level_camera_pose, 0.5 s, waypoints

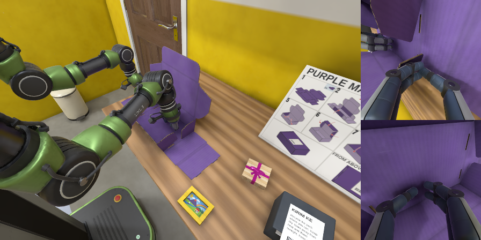R -62 526 506, -9 90 43, -54 -41 74, 12, tips 0 -15 145, 12 14 147, -12 14 147. L -168 518 659, 56 70 -44, -45 71 55, 0, tips 0 5 144, 12 -3 146, -12 -3 146. Base. Camera 1371, -2 71 70, 100 3 0
R484632377491590543446459574012t500500500i500500500m500500500 L458630415556570456455571555000t500500500i500500500m500500500 B500500500

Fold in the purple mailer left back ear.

R485635376491590543446459574044t500469505i500499499m500500499 L471629399562577487442556559000i500501500m500501500
